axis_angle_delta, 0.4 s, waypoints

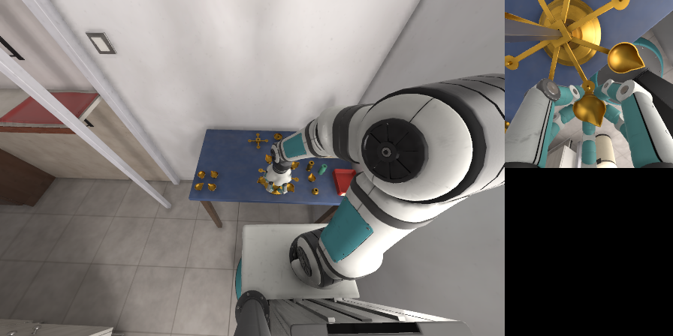R 370 72 160, 3 -2 -100, -99 14 -4, 34, tips 0 -23 146, 23 -7 146, 16 21 146, -15 20 147, -23 -8 146. Base. Camera 11 186 846, 55 -1 -83, -1 -100 0

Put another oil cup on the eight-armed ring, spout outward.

position: 0.2 0.1 -2.0; rotation: 0.65 0.76 0.01 1.6; gripper: 1.9; thumb: 0.0 1.1 -0.4; index: -1.5 0.4 -0.7; middle: -0.9 -1.2 -0.6; ring: 1.0 -1.4 -0.8; little: 1.3 0.6 -0.7
base: 0.0 0.0 0.0
